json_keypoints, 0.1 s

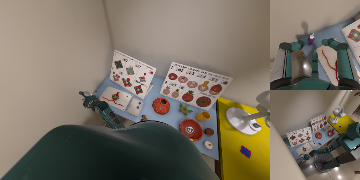R 237 505 844, 48 63 -61, 71 -69 -16, 46, tips 0 -32 152, 27 15 153, -27 15 153. Base. Camera 91 34 1487, 48 27 -84, 48 -87 0
{"arm": {"points": [179.5, 429.4, 916.8, 213.3, 528.0, 848.8, 260.0, 483.0, 838.5], "thumb": [0.0, -31.7, 152.4], "index": [26.8, 15.5, 152.7], "middle": [-26.7, 15.4, 153.0]}, "base": [0.0, 0.0, 0.000]}

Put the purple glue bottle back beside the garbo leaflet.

{"arm": {"points": [182.1, 434.8, 922.9, 210.8, 534.0, 853.5, 250.6, 486.0, 832.5], "thumb": [0.0, -31.8, 152.4], "index": [27.0, 15.3, 152.6], "middle": [-26.9, 15.2, 152.9]}, "base": [-0.1, 0.0, 0.000]}
